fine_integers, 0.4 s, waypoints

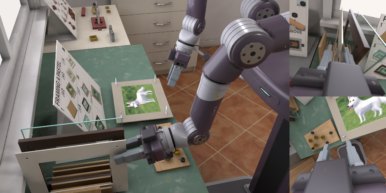R 359 -188 181, 36 18 -92, -23 -93 -27, 44. L 609 132 191, 97 -4 -24, -4 -100 0, 30. Base. Camera 651 644 792, -17 -77 -62, -98 21 1
35925,-18767,18083,-28368,4130,-4911,4413,60855,13171,19148,24510,-504,19232,3037,0,0,0

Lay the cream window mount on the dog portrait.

37740,-16849,22133,-24365,4022,-5057,4413,62015,13057,18962,24526,-528,19216,37,1,2,2
